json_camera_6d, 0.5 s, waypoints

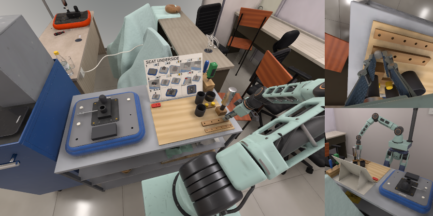R 421 58 885, -21 42 88, -73 54 -43, 20. Base. Camera 774, 0 -62 -78
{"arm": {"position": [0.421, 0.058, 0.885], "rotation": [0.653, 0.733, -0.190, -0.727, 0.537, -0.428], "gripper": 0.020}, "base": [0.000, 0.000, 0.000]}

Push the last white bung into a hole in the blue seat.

{"arm": {"position": [0.421, 0.047, 0.871], "rotation": [0.653, 0.733, -0.190, -0.727, 0.537, -0.428], "gripper": 0.012}, "base": [0.000, 0.000, 0.000]}
